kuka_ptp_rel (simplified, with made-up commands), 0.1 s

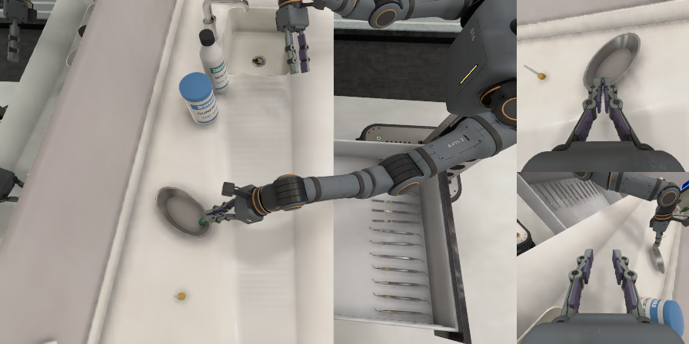R joints 84 -12 37 60 -110 75, 601 89 990, -22 79 -57, 65 55 52, 34. L joints 68 27 48 20 -62 160, 795 497 902, 81 15 -56, 8 -99 -15, 3. Torso joints 458. Camera 630 663 1653, 8 -36 -93, -99 -9 -5

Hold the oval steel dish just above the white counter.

L: PTP_REL {A1 -1.10, A2 0.24, A3 2.28, A4 0.52, A5 -1.70, A6 0.29}
L: GRIP(0.0)
